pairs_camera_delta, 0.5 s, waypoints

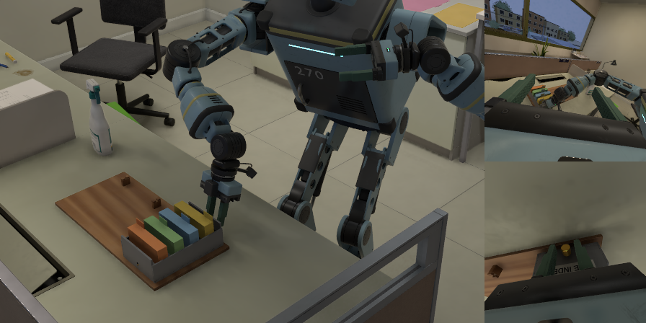R -73 153 1893, -18 92 34, 66 37 -66, 34. L 232 -227 1649, -99 8 8, 2 -59 81, 110. Base. Camera 1164, -4 -85 -52

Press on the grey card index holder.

R: position x=+23 y=-71 z=-16 rotation rx=+0.2 ry=+0.2 rz=+0.4 | L: position x=+0 y=+0 z=+0 rotation rx=+0.1 ry=+0.0 rz=-0.1 | base forward=+0 left=+0 turn_left=+0.0
